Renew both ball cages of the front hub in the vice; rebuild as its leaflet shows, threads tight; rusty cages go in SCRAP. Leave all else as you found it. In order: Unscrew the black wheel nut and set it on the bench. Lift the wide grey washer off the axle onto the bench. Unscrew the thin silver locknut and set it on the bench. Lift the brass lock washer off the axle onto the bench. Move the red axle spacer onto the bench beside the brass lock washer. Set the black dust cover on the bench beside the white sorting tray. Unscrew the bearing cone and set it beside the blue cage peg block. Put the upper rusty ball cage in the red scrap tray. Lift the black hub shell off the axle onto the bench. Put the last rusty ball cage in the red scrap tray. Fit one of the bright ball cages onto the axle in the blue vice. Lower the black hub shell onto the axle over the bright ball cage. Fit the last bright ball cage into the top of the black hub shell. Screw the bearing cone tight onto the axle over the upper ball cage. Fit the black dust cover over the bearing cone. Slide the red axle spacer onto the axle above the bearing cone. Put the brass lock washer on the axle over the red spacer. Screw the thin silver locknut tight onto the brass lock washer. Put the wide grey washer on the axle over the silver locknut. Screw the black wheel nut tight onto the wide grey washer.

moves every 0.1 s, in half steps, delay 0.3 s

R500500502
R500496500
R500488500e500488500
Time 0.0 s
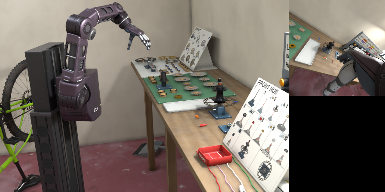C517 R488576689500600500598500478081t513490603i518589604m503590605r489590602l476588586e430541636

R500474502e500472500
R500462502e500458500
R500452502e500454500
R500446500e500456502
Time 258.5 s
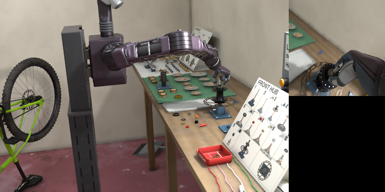C517 R584624682494598521595499532021t513516604i513563605m506536562r492534555l482532550e531560611

R498500501503440503500t500510498i501489497m500500499r500500499l500501499
R498498505503468501500t499504500i500495500m499500500r500500501l500501500
Rr500500501
R496498501t500501501i500504501m500500501r500500501l500500501
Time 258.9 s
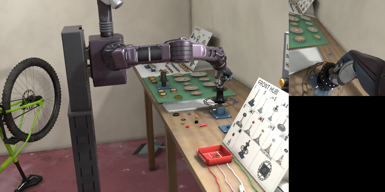C517 R583624682484597516572500569015t513520604i513557605m506536562r492534555l482532550e531569609

Rt500503500
Rt500504500
Rt500504500
Rt500504500
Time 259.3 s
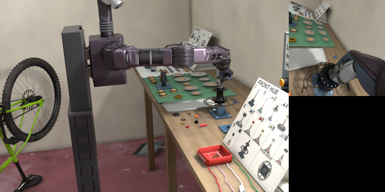C517 R583624682481597515562500579008t512524604i513553605m505536562r492534556l482533550e532573610

Rt500502500i500499500
Rt501512496i501488497m500500498r500500498l501500499
Rt503523490i504477491m500500497r500500497l501500498
Rt504530485i505472486
Rt504528485m500500497r500500497l500500498
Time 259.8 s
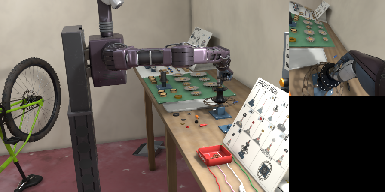C517 R583624682481597515562500579005t513528605i513555605m506536563r492534556l482533550e532573610

Ri498473485m500500497l500500498
R501500502499506498500t509527486r500500498
R502500499500516500500t508525488i503476488m500500497r500500498l501500498
R499502498500534500500t507528486i504476488r500500498
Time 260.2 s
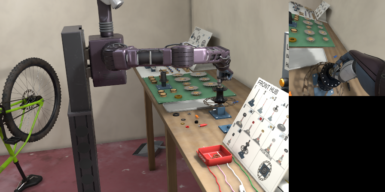C517 R583624682481597515562500579001t509530603i515553605m506536559r492534553l482533548e532573610

R497500499498554501500t506530485i504476488m500500497r500500498l500500498
R497500497498564501500r500500498l500500498e492460494
R497502497500568500500t506529485
R497502497500570500500i504475487m500501499r500501498l500501499
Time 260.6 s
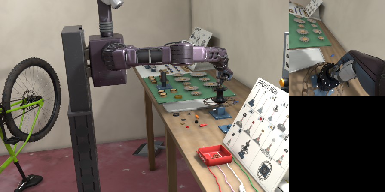C517 R583624682484597518574500567001t513530604i514551604m506536556r492533550l483533546e531570609

R496502495500570500500
R498500494500554500500
Rt511528485m500501499r500501499l500501499
hold
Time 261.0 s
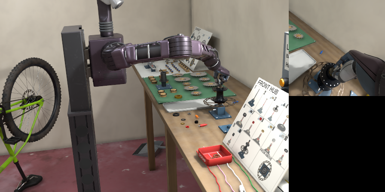C517 R583624682494597523596500526001t509531603i515551604m506537554r492534548l482534544e530564608

R500500494500502500500
hold
Rt511528485r499501500
R500500494498506501500
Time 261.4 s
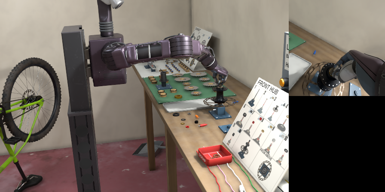C517 R583624682498597525600499509001t509531603i514551604m506538553r492535547l482535543e531564610

R498502494498524501500
R498502494498542501500
R496502495498552501500t512529485e513492530
R495502493500548500500
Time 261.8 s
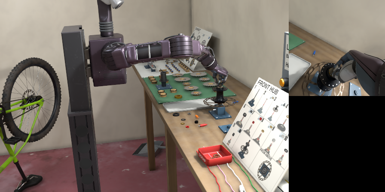C517 R583624682499597525600499506002t510530603i514551604m506538553r491536547l482535543e531564610

R496502495500532500500t515529485
R498500505t509529484i504479490
Rt502528485i504480489
Rt501527486i504478488
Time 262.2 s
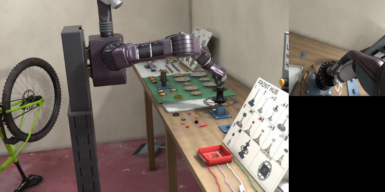C517 R583624680507597524597499475000t514530604i514548603m506538552r491536547l482535543e533563614

hold
Rt504519491i503484492m500500501l500500501
Rt503504498i501497498m500500503r500499503l500500502
Rt501488502i498511502m500499507r500498507l501498505
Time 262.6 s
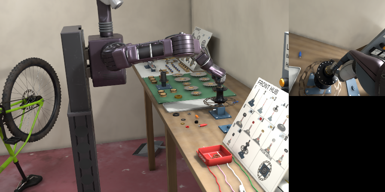C517 R582624679508597523596499472000t512538601i514544602m506538552r491536547l482535543e534563615

Rt501483503i498515503m500499508l501498506
Ri498516504
Ri498518504m500499503l500499502
Ri499508501m499500502r500500502l500500501
Ri500500499
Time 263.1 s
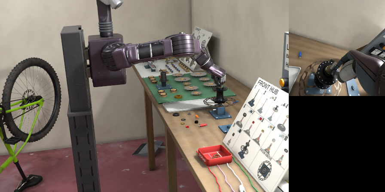C517 R582624680508597523596499472000t513529603i514546602m506537559r491534553l482533547e534563616

Ri500497500
Ri500497500
Ri500498500
hold
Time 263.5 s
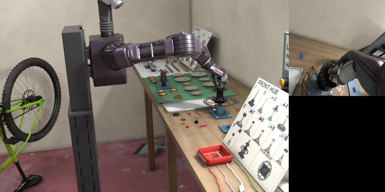C517 R583625682508597523596499472016t513520605i512562606m505537562r491534555l482533550e534563616

hold
R501498504499458503500t500502500i500498500
R503498508499416503500t501508499i501493499m500500499r500500499
R503498503500406500500t500501500i500499500m501500500r501500500e478498455
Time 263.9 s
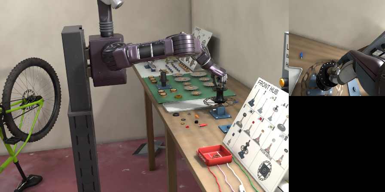C517 R583624681507597523596499472015t513520605i513559605m505537562r491534556l482533550e534563616

R501498502502414499500
R501496504502428499500t499503500m500500501e492490488
R501496504501456497500
Rr499500500
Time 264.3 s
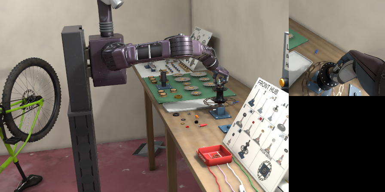C517 R583625682494597523597501522010t513524604i513556605m505537562r492534555l482533550e531564610

Rt500505500
hold
Rt500505500
Rt501506498i501493499m500500499
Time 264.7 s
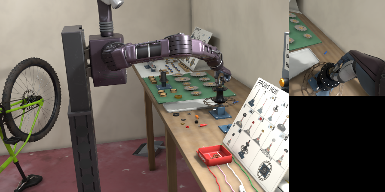C517 R583624682489597521588500547008t512526604i513558605m505537563r492534556l482533550e530563609

Rt502518493i503481494m500500498r500500498l500500498
Rt504528486i505472488m500500497
Rt504529485i505473487m500500497r500500497l501500498
R499500503500506500500t504530484i505472486m500500497l501501498
R498500501501528502500m500500497r500500498
